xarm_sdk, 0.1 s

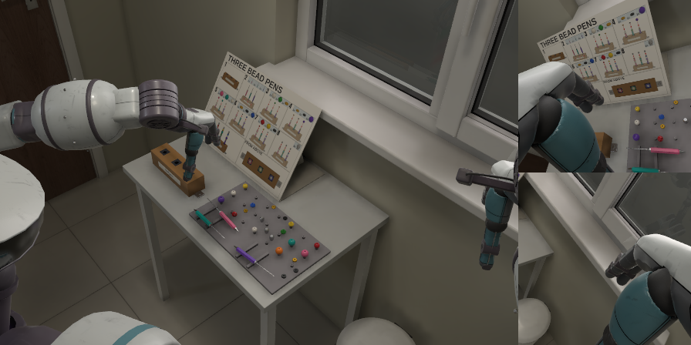R 594 -582 1176, 0 0 -100, 100 0 0, 119, tips 21 -14 152, 30 130 154, 6 130 155. L 777 55 983, 0 0 -100, -100 0 0, 119, tips 22 14 152, 30 -130 154, 6 -130 154. Base. Camera -91 -444 1823, 69 27 -67, 37 -93 0
right.set_servo_cartesian([594.3, -582.0, 1175.6, 179.9, -0.1, 90.0])
right.set_gripper_position(850)
right.move_thumb(21.3, -13.5, 151.9)
right.move_index(30.0, 129.6, 153.6)
right.move_middle(5.7, 130.2, 154.5)
left.set_servo_cartesian([777.5, 55.4, 983.2, 179.9, 0.0, -90.0])
left.set_gripper_position(850)
left.move_thumb(21.6, 13.5, 151.9)
left.move_index(29.9, -129.6, 153.6)
left.move_middle(5.8, -130.2, 154.5)
base.move(0.0, 0.0, 0.0)

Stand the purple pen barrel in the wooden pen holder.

right.set_servo_cartesian([594.5, -582.3, 1175.2, 180.0, 0.0, 90.0])
left.set_servo_cartesian([777.6, 55.2, 983.0, 180.0, 0.0, -90.0])
base.move(18.0, 31.4, -3.2)
